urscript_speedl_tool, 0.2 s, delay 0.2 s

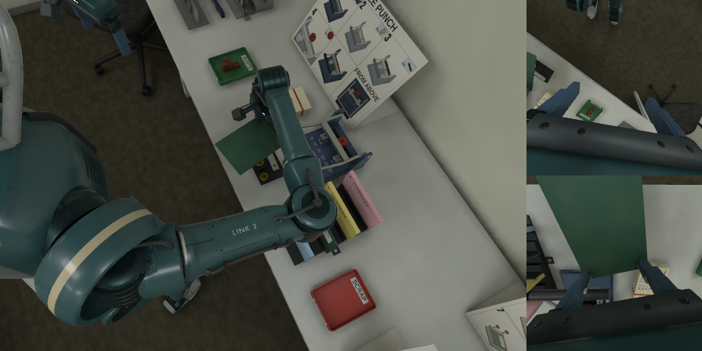R 61 799 465, 4 100 4, -62 -1 78, 84. L -317 597 570, 0 100 0, -79 0 61, 110. Base. Camera 1745, 5 93 38, 100 -5 0

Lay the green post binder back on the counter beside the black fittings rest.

speedl(in_tool([-0.021, 0.193, 0.094, 0.02, 0.01, 0.20]), a=5) # right
rq_move(83) # right
speedl(in_tool([0.000, 0.000, 0.000, 0.00, 0.00, 0.00]), a=5) # left
rq_move(0) # left
set_base([0.000, 0.000, 0.00])
